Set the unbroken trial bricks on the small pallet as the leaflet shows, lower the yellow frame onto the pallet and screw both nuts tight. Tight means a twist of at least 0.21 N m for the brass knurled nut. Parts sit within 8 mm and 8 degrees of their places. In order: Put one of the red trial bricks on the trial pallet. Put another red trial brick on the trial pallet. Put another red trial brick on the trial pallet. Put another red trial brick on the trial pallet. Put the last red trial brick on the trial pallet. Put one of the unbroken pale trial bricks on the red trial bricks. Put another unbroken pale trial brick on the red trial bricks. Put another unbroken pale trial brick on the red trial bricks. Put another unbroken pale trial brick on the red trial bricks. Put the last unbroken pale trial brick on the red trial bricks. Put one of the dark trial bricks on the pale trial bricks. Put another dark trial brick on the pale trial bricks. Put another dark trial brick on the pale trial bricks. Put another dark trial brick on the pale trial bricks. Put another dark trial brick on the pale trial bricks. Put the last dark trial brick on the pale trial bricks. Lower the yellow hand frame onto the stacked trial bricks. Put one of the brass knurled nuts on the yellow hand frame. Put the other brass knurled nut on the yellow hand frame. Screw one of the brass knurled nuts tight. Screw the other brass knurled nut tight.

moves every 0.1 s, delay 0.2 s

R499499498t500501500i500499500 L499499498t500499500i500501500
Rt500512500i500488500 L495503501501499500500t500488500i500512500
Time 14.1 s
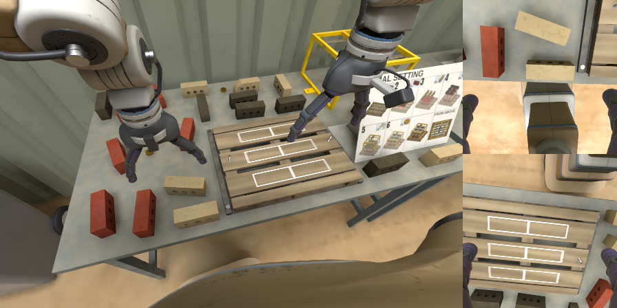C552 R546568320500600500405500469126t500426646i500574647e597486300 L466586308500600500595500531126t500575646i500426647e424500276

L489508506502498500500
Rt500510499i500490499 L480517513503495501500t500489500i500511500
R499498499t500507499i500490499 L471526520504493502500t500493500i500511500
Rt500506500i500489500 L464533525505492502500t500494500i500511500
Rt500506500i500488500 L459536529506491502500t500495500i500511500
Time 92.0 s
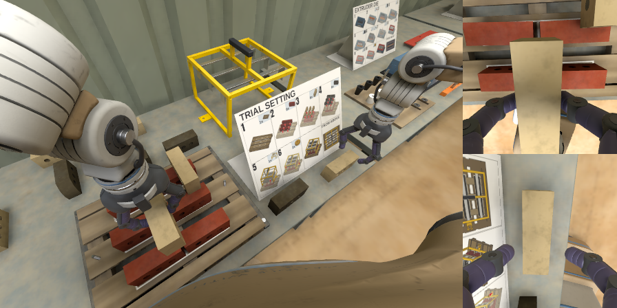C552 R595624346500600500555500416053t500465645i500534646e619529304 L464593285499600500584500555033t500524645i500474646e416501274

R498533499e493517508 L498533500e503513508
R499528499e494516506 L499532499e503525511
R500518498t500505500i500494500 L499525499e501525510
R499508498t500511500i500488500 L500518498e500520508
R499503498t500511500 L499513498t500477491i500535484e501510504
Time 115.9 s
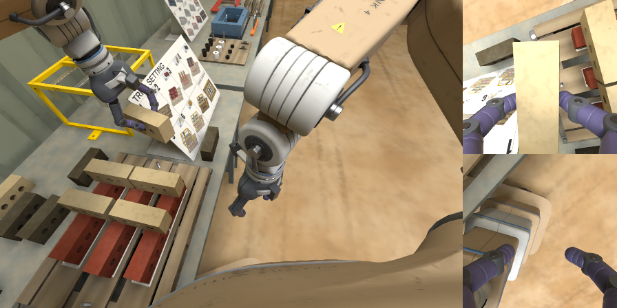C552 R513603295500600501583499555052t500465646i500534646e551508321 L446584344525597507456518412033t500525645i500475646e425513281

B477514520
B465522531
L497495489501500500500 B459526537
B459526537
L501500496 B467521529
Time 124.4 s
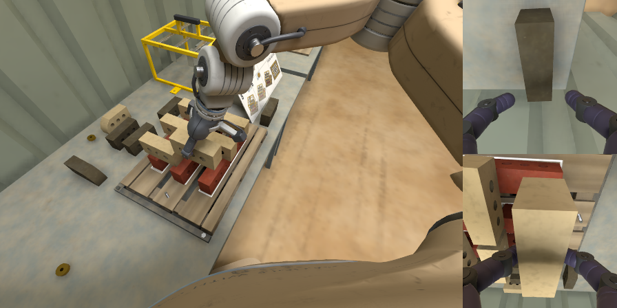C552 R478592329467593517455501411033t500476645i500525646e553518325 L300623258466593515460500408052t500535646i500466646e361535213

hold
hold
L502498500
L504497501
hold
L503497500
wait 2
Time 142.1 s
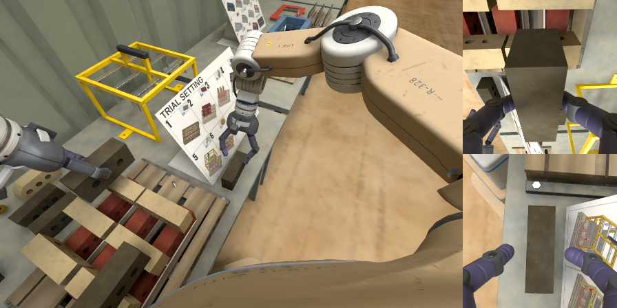C552 R503623343484593466409500542053t500465646i500534646e548535326 L432582304516593534410499544033t500524645i500474646e379503249

L511493489
L505495495500501500500
hold
hold
hold
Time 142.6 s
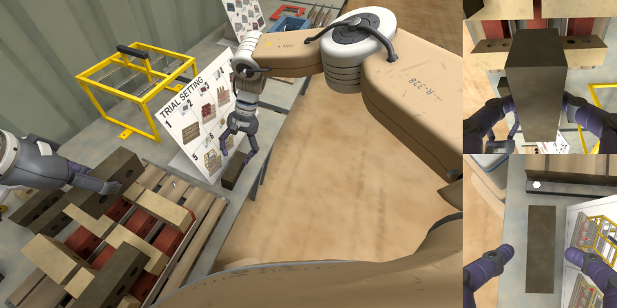C552 R503623343484593466409500542053t500465646i500534646e547535326 L441577296517593534411500545033t500524645i500474646e383497249

hold
R502499498
R503499498 L502497500
R503499498
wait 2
R500507497 L501505498
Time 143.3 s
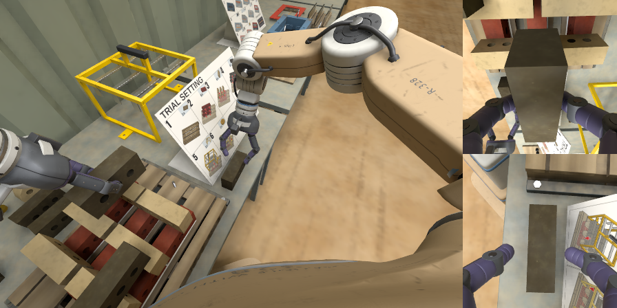C552 R504623343484593466409500542053t500465646i500534646e548535326 L441577296517593533411500546033t500524645i500474646e383497250

R498518497 L501515498
R499529498 L500526498
R500533498 L500533499
R501529498 L501533498
R501518498t500506500i500495501 L502526498
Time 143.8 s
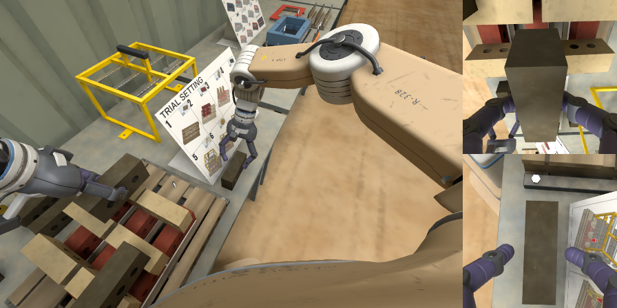C552 R503632343484593466409500542053t500465646i500534646e545540325 L441585296517593533411500546033t500524645i500474646e383501253

R502509498t500512500i500489501 L501517498
R502503498t500513499i500488500 L501512499t500477491i500535485e501508505
Rt500504499i500495499 L501506499500499500500t500492498i500513497
Rt500513495i500480493 Lt500501500i500499500
Rt500525490i500464484 Lt500503500i500497500
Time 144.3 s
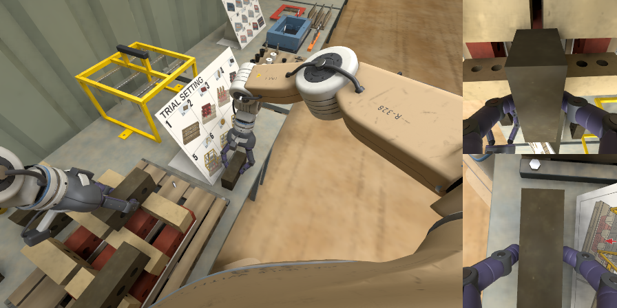C552 R503639343484593466409500542036t500474646i500527647e542547323 L441598296517593533411500545033t500524645i500474646e383510258

Rt500531486i500455476 L501498499t500504500i500495500
Ri500456476 L501490499t500508500i500493500
R502496498t500531486i500456476 L501480499
R502488498t500531485 L499471499t500505501i500496501
R501477498 L496466501499500500500
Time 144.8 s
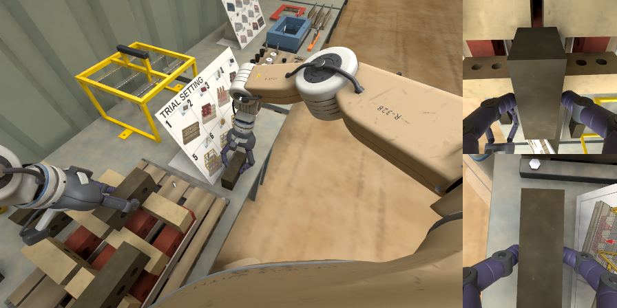C552 R503640343484593466409500542033t500476645i500525646e542547323 L441595296517593533411500545047t500532645i500468646e383509258

R501462498 L489475505497501501500
R501449497 L480489510495501503500
R497446492499500500500e510463504 L469505517493501504500
R492451485 L460516522491501505500
R485458474 L453522525489501506500
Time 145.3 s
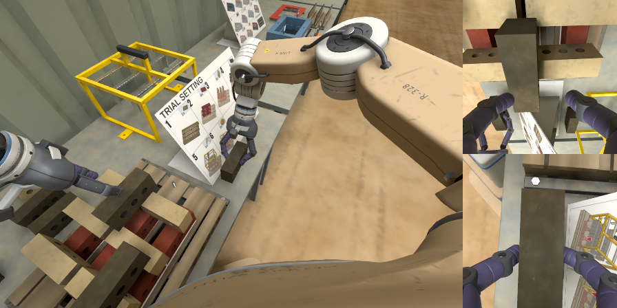C552 R502624343484593467410500543033t500476645i500525646e547538326 L435585299515595529411500546053t500535646i500465647e381503252

R478464466 L450524525489502507500e508510517
R474467459 L448526520489502507500e511510519
R472468457499501500500 L447526512490502508500e511511518
R471469456e489485495 L447526500490501508500e508513515
R470468455e485482493 L445527491489501508500e506514513
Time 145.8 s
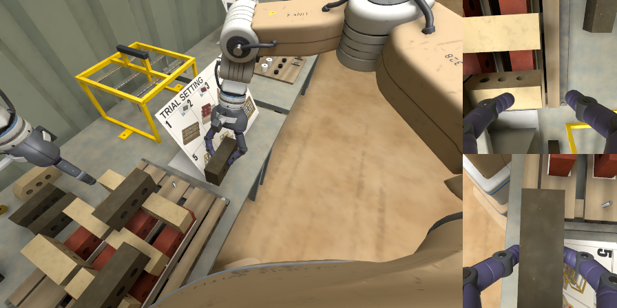C552 R492606328484593467410500543033t500476645i500525646e551525326 L410597310507599509413502548053t500535646i500465647e382509257

R471469455499501501500e483484492 L445528485489501508500
R471469456e478487490 L446528484490502508500
R471469456e476487488 L453529486491502507500e505527514
R472469457e473487486 L463529488493502506500
R473470458500501500500e473486484 L478528492495501505500
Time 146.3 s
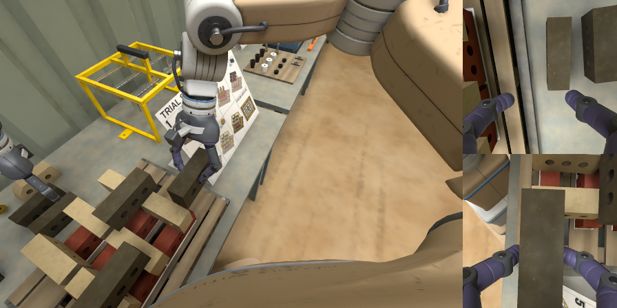C552 R477591306483593467410500544033t500476645i500525646e544518323 L382612306495599490414501551053t500535646i500465647e384516263

R475471461e473486482 L489523495
R481477469e478489484 L499513498
R488484479e486493489 L501503498500500501500
R494490489e493496494
R499495496e498499498 L502498499
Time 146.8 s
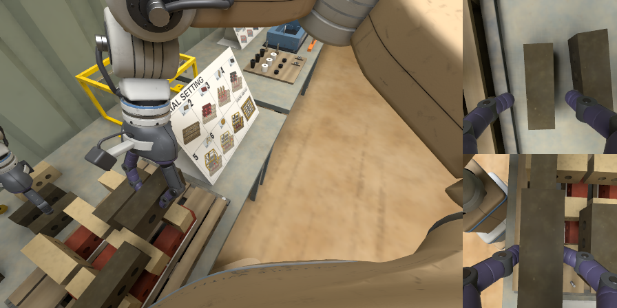C552 R465578288484593467411500545033t500476645i500525646e532511315 L373623303491598484414500552053t500535646i500465647e386526267

hold
hold
hold
hold
hold
R502498500
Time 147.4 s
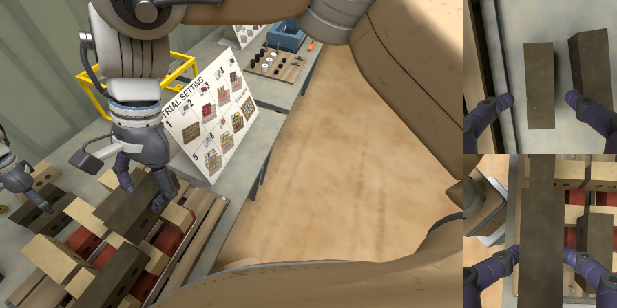C552 R463577286483593467411500545033t500476645i500525646e530510314 L373623303490598484414500552053t500535646i500465647e386526267

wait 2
R502497499
hold
R502501499 L501503498500499500500
R502509499 L499510497500498500500e502515503
R502520499 L498521496500498500500e501525503
R502530499 L499531497e504532504
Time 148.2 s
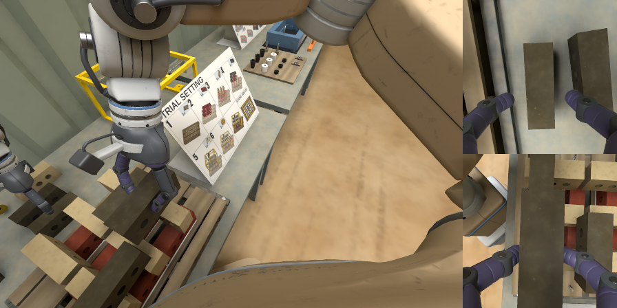C552 R463578286483593467411500545033t500476645i500525646e530511314 L373624303490598484414500551053t500535646i500465647e386527267

R502534500 L501533498e507532506
R502528500500501501500 L502523499e507525505
R503521499 L502513499t500488500i500512500
R503514499 L502505499
R502508499t500516495i500475491 Lt500488500i500512500
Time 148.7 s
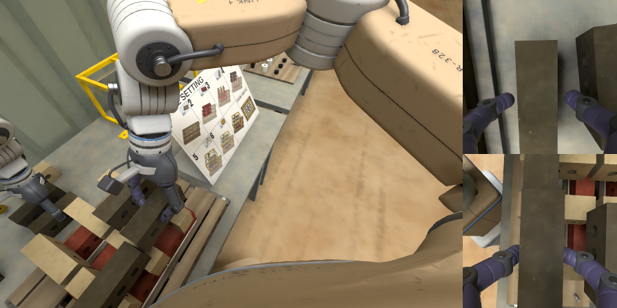C552 R463592286483593466411500545033t500476645i500525646e529520316 L372637302491598483413501550053t500535646i500465647e388539268

R501504499t500499500i500499500 L501499498t500495498i500510497
R501500499t500498500i500502500 Lt500484493i500528489
Rt500497500i500504500 Lt500473487i500542478
R502494499t500493500i500508500 Lt500471486i500544477
R502484499t500491500i500508500 Lt500469486i500545476
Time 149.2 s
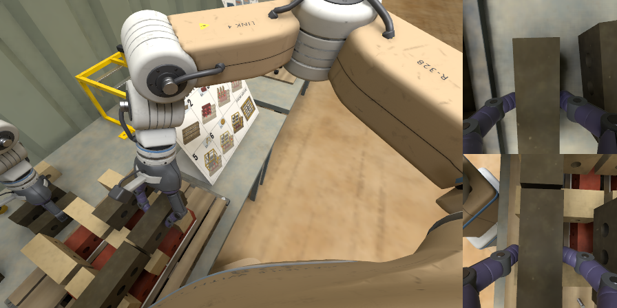C552 R463597286482593467411500546037t500473646i500527647e529523317 L372639303491598483413500550035t500524646i500473647e388541269

R504474500t500494500i500505500 L502492498t500470486
R507468502 L502483498
R514473506e511480501 L502468499
R524484511501500499500 L502453500
R536497517502500498500 L503440499
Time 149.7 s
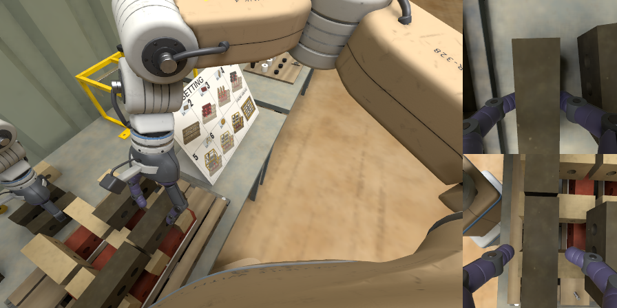C552 R464589287482593467411499546053t500465646i500534646e531518317 L372637302491598483413500550033t500523645i500474646e387540268

R546508524503499498500 L504437498e499462495
R552514528504499498500e542498514 L507437496e503456494
R555516529504500498500e545496511 L512439492499499500500e505455492
R557515529504500497500 L520442485e505454487
R557516530504500497500 L530449479e505456483
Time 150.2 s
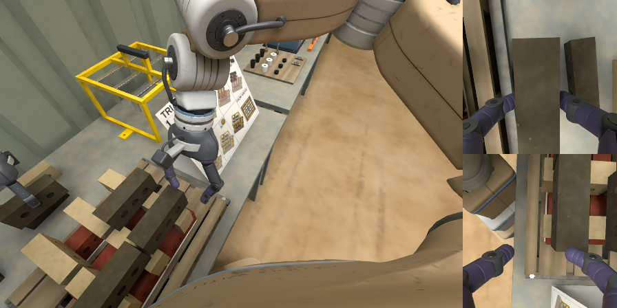C552 R482588297484594471411499545053t500465646i500534646e547515323 L373611302491598484413500550033t500523645i500474646e384521264

R556516530504500497500 L539460474500499500500e506461482
R557516530504500497500 L546469470499498500500e505468483
R555516529504500497500 L549478468e506474486
R552515528504500498500 L551481467499499499500e508477488
R544513523504500498500e529500494 L552483467499499499500e508482490
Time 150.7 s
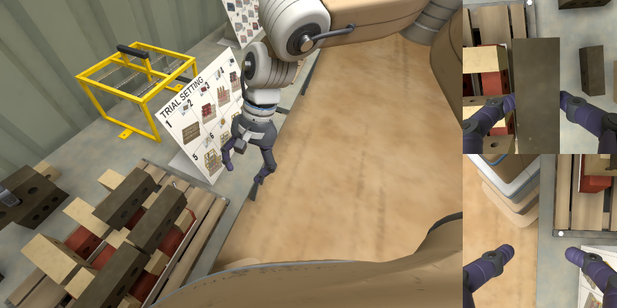C552 R510597313488597477411500546053t500465646i500534646e571516326 L388589292490598484413498548033t500523645i500474646e384500254

R534509517503500498500e519495494 L552483467499498498500e508485493
R520504510 L550484468e509487497
L548484468499499499500e512487499
R501499500501500499500 L541487472499499499500e512490501
L532489478e510492501
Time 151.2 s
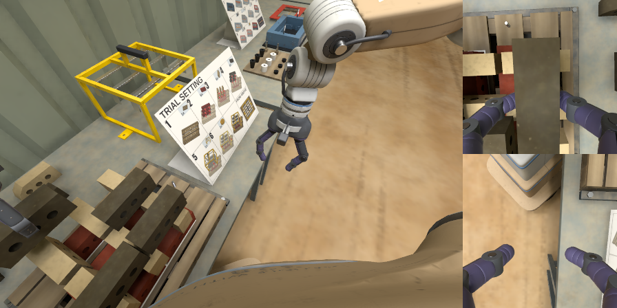C552 R529603324490598482411500546053t500465646i500534646e585517323 L413581276490598484411499547033t500523645i500474646e387490248

L520493487e506496502
R500499498 L509495493e503499502
L503497497499499499500e501501502
Le501501501
L501498499
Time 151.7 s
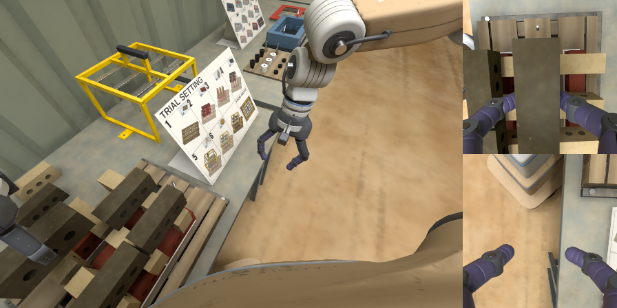C552 R530604325491598482411500546053t500465646i500534646e585517324 L426577268491598484411499546033t500523645i500474646e391487248

hold
hold
R499498499
hold
hold
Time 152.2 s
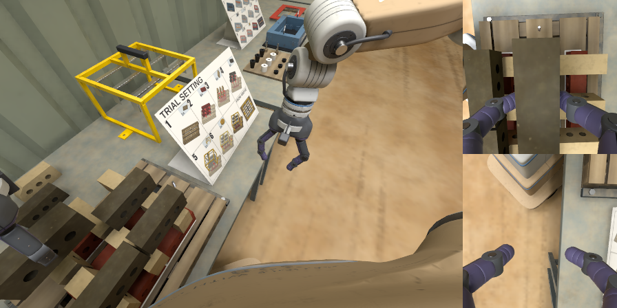C552 R530603325491598483411500546053t500465646i500534646e585516323 L426577267491598483411500545033t500523645i500474646e391487248

hold
L501505499
L501514499
L500526499500501500500
L499532499
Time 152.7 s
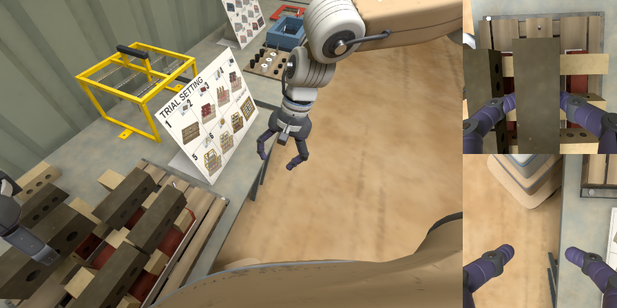C552 R529603325491598483411500546053t500465646i500534646e585516324 L426579268491598483411500545033t500523645i500474646e391487249

L500533498
L501526498e501516515
L501517498e501510510
L500511499t500477491i500536484e500508507
L500505499t500492498i500513497e499505503
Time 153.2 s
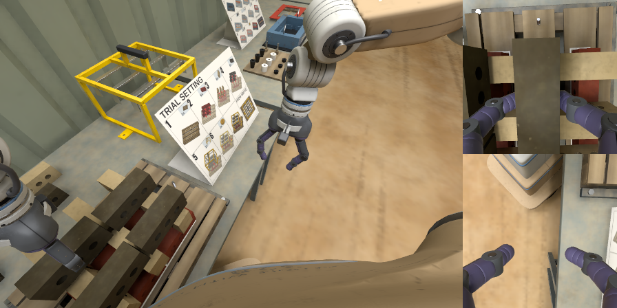C552 R529603325491598482411500546053t500465646i500534646e585516323 L426595267491598483411500546033t500523645i500474646e391496258

L500501499t500501500i500499500e500502501
Lt500503500i500497500
L501498499t500504500i500495500
L500490499t500509500i500492500
L500479499i500494500
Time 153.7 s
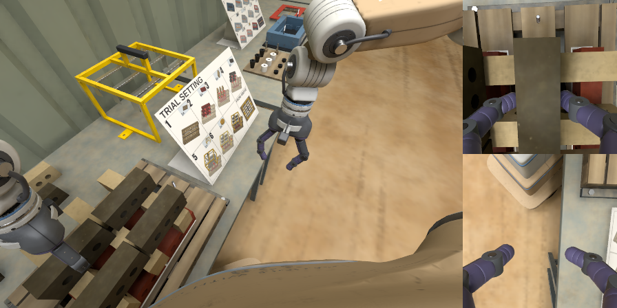C552 R529603325491598483411500546053t500465646i500534646e585516323 L426597268491598483411500546039t500527646i500471647e391498260

L500467498i500497500
L498460499
L493466502501500499500
L487480506502500499500
L477497512503499498500
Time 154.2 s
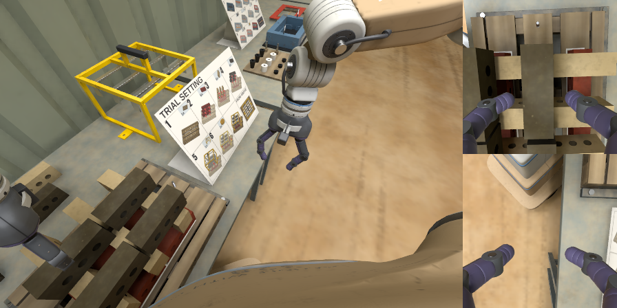C552 R529603325491598482411500546053t500465646i500534646e585516324 L426584268491598484411500546053t500535646i500465647e390492253

L469511518504499498500e484511493
L460521521505499498500
L454527524506500498500
L451530526507500497500
L451529526508499498500
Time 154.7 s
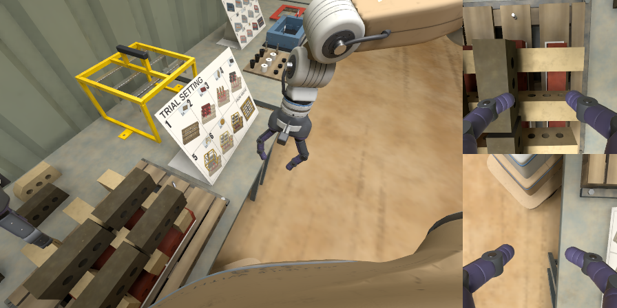C552 R529603325491598482411500546053t500465646i500534646e585516324 L411587277496599490411501545053t500535646i500465647e383494246

L450530527508499498500e480531494
L451530527508499498500e482536497
L450530527508499498500e485537499
L450530527508499498500e488536500
L452529527508499498500e493533504
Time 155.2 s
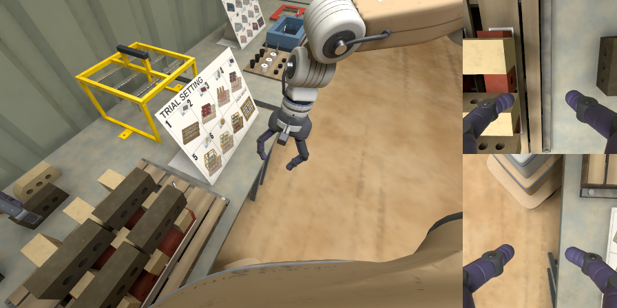C552 R529603325491598483411500546053t500465646i500534646e585516324 L386603291502600501410502544053t500535646i500465647e371510243

L451530527508499498500e497534509
L454528525508499499500e502528513
L458526523507499499500
L468520519506500500500
L478513513505500500500
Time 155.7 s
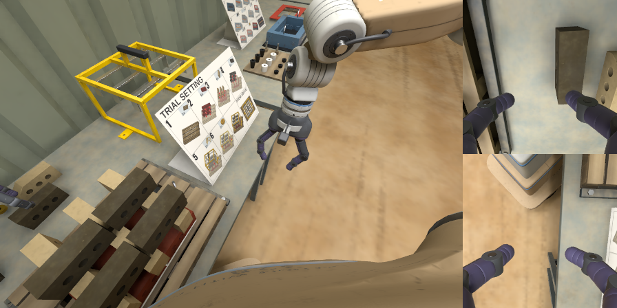C552 R529603325491598483411500546053t500465646i500534646e585516323 L362618305507599512409502542053t500535646i500465647e369526245

L489505506
L497501502
hold
hold
L500506497500498500500
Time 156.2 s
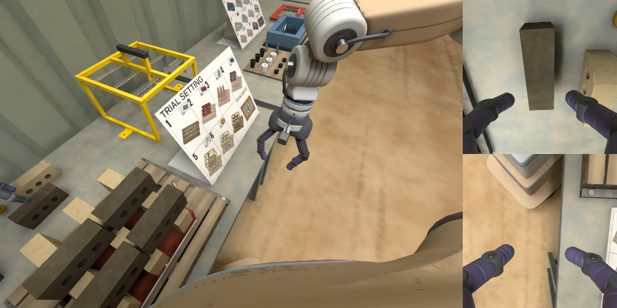C552 R529603325491598483411500546053t500465646i500534646e586516323 L354623310508598517409500542053t500535646i500465647e371532251

L499515496500497500500
L499527496
L501533498501499501500
L502529499
L502520499t500495500i500506500
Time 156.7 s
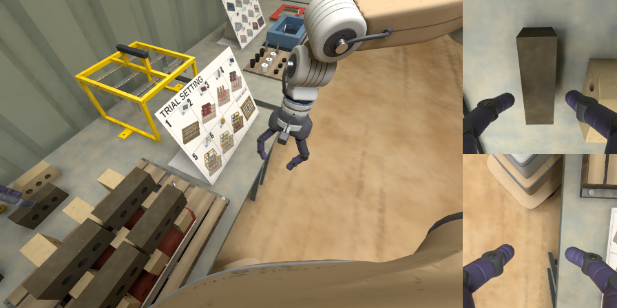C552 R529603325491598483411500546053t500465646i500534646e585516323 L353631309508598517408500540053t500535646i500465647e372536252

L501509499t500488500i500512500
L501503499i500512500
Lt500498500i500504499
Lt500491497i500518494
Lt500479491i500535484
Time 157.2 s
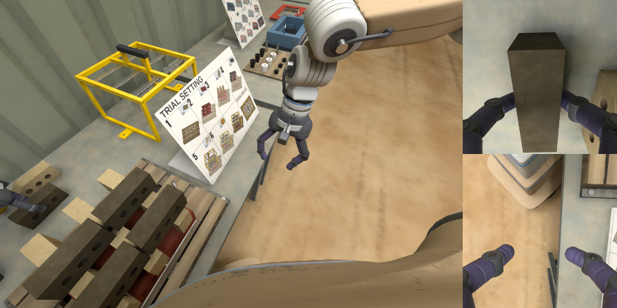C552 R529603325491598483411500546053t500465646i500534646e585516323 L353639309507598518408500540037t500526646i500472647e373542253

Lt500471486i500543477
Lt500472487i500542478
L501496498t500470487i500544477
L502488498
L505478497
L511465493
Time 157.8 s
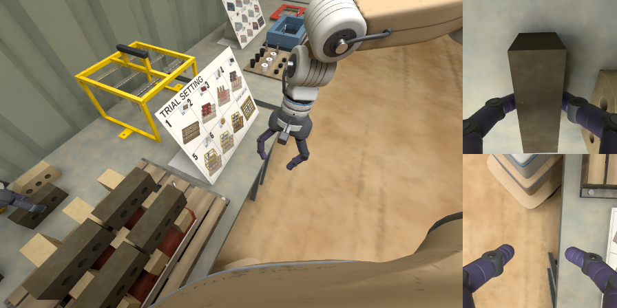C552 R529603325491598482411500546053t500465646i500534646e585516323 L353639309507598518408500540033t500524645i500475646e373542253

L519455488
L527451483500501500500
L533453480
L537457478499502499500e492475476
L539458477
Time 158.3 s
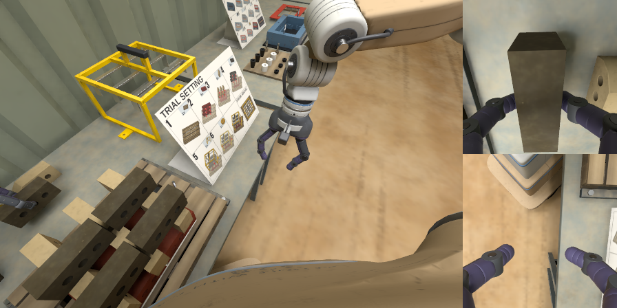C552 R530603324491598482411500546053t500465646i500534646e586516323 L360623305506598518408499540033t500524645i500475646e367531243

L539460476499502499500
L539460476
L539460476
L540459476499502499500e502481490
L540460477e504476492
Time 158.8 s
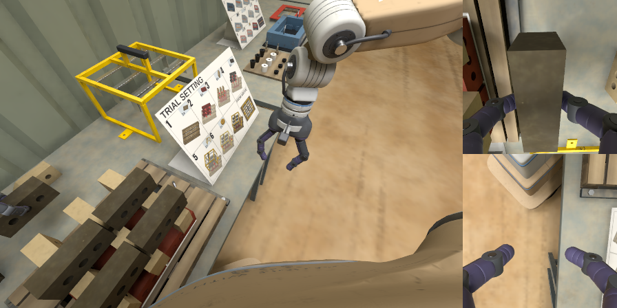C552 R530603325491598482411500546053t500465646i500534646e585516323 L378604294507598518409498542033t500524645i500475646e364522230

L540461477499502499500e507470493
L538462477e508471494
L535465478499501499500e510471494
L528471482499501499500e509477495
L520480487e507485498
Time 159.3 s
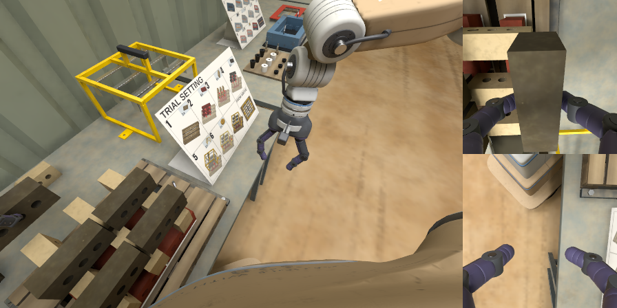C552 R529603325491598482411500546053t500465646i500534646e585516324 L397585283507598518410498544033t500524645i500475646e365510224

L511489493e503493501
Le502497502
L501497499
hold
L502498499
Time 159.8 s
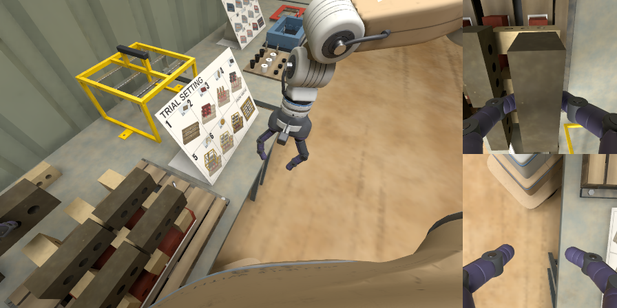C552 R529603325491598482411500546053t500465646i500534646e585516324 L405578278508598518411499545033t500524645i500475646e368504222

L502504499
L502513499500501500500
L501524499500501499500
L501532499
L501531499
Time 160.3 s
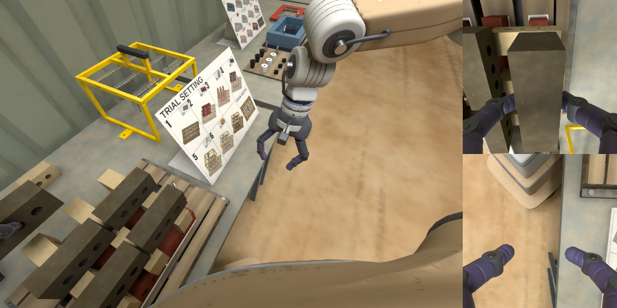C552 R529603325491598483411500546053t500465646i500534646e585516324 L405580278508598517411500545033t500524645i500475646e367505223

L501525498e498510508
L501516498
L501512498t500477491i500535485
L501506499t500492498i500513497
L501501499t500501500i500499500
